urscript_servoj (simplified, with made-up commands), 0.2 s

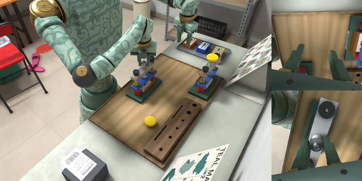R joints 70 19 -66 109 122 -129 10, 387 -19 180, -8 15 -99, 87 50 1, 27. L joints 63 40 -49 108 131 -149 -169, 458 224 190, 0 0 -100, 97 -24 0, 50. Torso joints 356. Base. Camera 870 -676 822, -45 54 -71, 79 61 -4
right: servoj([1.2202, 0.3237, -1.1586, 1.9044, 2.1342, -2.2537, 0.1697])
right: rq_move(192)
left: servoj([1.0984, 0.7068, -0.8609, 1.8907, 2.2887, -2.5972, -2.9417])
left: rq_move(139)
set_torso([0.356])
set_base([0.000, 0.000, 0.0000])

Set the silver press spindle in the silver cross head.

right: servoj([1.2089, 0.3210, -1.1585, 1.9028, 2.1193, -2.2533, 0.1651])
right: rq_move(254)
left: servoj([1.0965, 0.7060, -0.8595, 1.8891, 2.2871, -2.5974, -2.9436])
